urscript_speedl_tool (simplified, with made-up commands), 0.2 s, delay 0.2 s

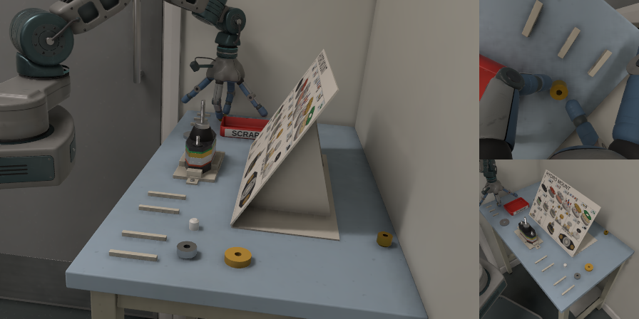R -19 400 1381, 0 100 0, 33 0 94, 33, tips 0 -26 157, 124 0 139, 0 26 158, -124 0 138. Base. Camera 430, 3 37 93, 100 -7 0

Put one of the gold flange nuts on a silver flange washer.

speedl(in_tool([0.002, -0.001, 0.002, 0.00, 0.00, 0.00]), a=5)
rq_move(205)
set_thumb([0.000, 0.011, -0.001])
set_index([0.000, 0.000, 0.000])
set_middle([0.000, -0.012, 0.000])
set_ring([0.000, 0.000, 0.000])
set_base([0.000, 0.000, 0.00])
